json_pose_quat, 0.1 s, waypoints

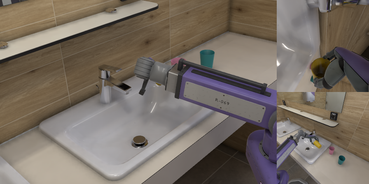R 426 -418 1015, -66 -48 -57, 59 -81 -1, 63, tips 15 11 123, 21 91 123, 4 87 123, -12 83 120, -28 83 106. Camera 482 873 1662, 2 -87 -48, -100 0 -6
{"arm": {"position": [0.426, -0.418, 1.015], "rotation": [0.141, 0.843, 0.277, -0.439], "gripper": 0.063, "thumb": [0.015, 0.011, 0.123], "index": [0.021, 0.091, 0.123], "middle": [0.004, 0.087, 0.123], "ring": [-0.012, 0.083, 0.120], "little": [-0.028, 0.083, 0.106]}}

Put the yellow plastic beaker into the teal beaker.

{"arm": {"position": [0.420, -0.427, 1.029], "rotation": [0.111, 0.882, 0.278, -0.363], "gripper": 0.049, "thumb": [0.017, 0.051, 0.111], "index": [0.019, 0.070, 0.124], "middle": [0.006, 0.069, 0.121], "ring": [-0.012, 0.082, 0.120]}}
